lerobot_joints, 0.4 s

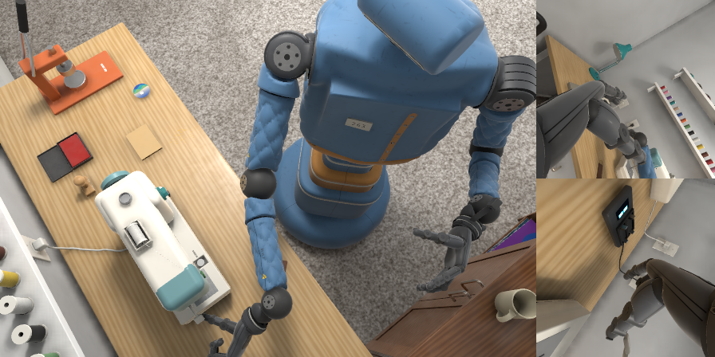R joints 55 8 -30 58 -31 -72 -18, 717 -347 116, 8 -92 -38, 95 18 -24, 65, tips 17 -9 123, 29 101 125, 6 43 75, -13 40 67. L joints 2 20 -7 135 52 -33 76, 467 114 293, 26 -95 17, -97 -25 7, 96, tips 17 13 122, 29 -106 124, 6 -107 125, -18 -107 121. Torso joints 326. Camera 645 -211 1180, -33 -5 -94, -15 99 0
{"right_j1.pos": 54.6, "right_j2.pos": 8.3, "right_j3.pos": -29.9, "right_j4.pos": 57.5, "right_j5.pos": -31.0, "right_j6.pos": -71.7, "right_j7.pos": -17.8, "right_grip.pos": 68, "right_thumb_x.pos": 17.0, "right_thumb_y.pos": -9.3, "right_thumb_z.pos": 123.0, "right_index_x.pos": 28.6, "right_index_y.pos": 101.2, "right_index_z.pos": 124.7, "right_middle_x.pos": 5.6, "right_middle_y.pos": 43.3, "right_middle_z.pos": 74.7, "right_ring_x.pos": -13.1, "right_ring_y.pos": 40.0, "right_ring_z.pos": 67.1, "left_j1.pos": 2.3, "left_j2.pos": 20.1, "left_j3.pos": -6.6, "left_j4.pos": 134.5, "left_j5.pos": 52.0, "left_j6.pos": -32.7, "left_j7.pos": 76.1, "left_grip.pos": 100, "left_thumb_x.pos": 16.8, "left_thumb_y.pos": 12.6, "left_thumb_z.pos": 122.0, "left_index_x.pos": 29.1, "left_index_y.pos": -105.9, "left_index_z.pos": 123.5, "left_middle_x.pos": 5.6, "left_middle_y.pos": -106.9, "left_middle_z.pos": 124.6, "left_ring_x.pos": -18.0, "left_ring_y.pos": -107.0, "left_ring_z.pos": 121.0, "t1.pos": 325.8}

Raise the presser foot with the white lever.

{"right_j1.pos": 56.8, "right_j2.pos": 9.4, "right_j3.pos": -28.4, "right_j4.pos": 59.6, "right_j5.pos": -28.8, "right_j6.pos": -73.1, "right_j7.pos": -21.8, "right_grip.pos": 68, "right_thumb_x.pos": 16.9, "right_thumb_y.pos": -9.4, "right_thumb_z.pos": 123.4, "right_index_x.pos": 28.4, "right_index_y.pos": 101.2, "right_index_z.pos": 124.7, "right_middle_x.pos": 5.6, "right_middle_y.pos": 43.3, "right_middle_z.pos": 74.6, "right_ring_x.pos": -12.9, "right_ring_y.pos": 40.0, "right_ring_z.pos": 66.6, "left_j1.pos": 2.1, "left_j2.pos": 20.1, "left_j3.pos": -6.6, "left_j4.pos": 134.6, "left_j5.pos": 52.1, "left_j6.pos": -32.6, "left_j7.pos": 76.1, "left_grip.pos": 100, "left_thumb_x.pos": 16.8, "left_thumb_y.pos": 12.6, "left_thumb_z.pos": 122.0, "left_index_x.pos": 29.1, "left_index_y.pos": -105.9, "left_index_z.pos": 123.5, "left_middle_x.pos": 5.6, "left_middle_y.pos": -106.9, "left_middle_z.pos": 124.6, "left_ring_x.pos": -18.0, "left_ring_y.pos": -107.0, "left_ring_z.pos": 121.0, "t1.pos": 325.9}
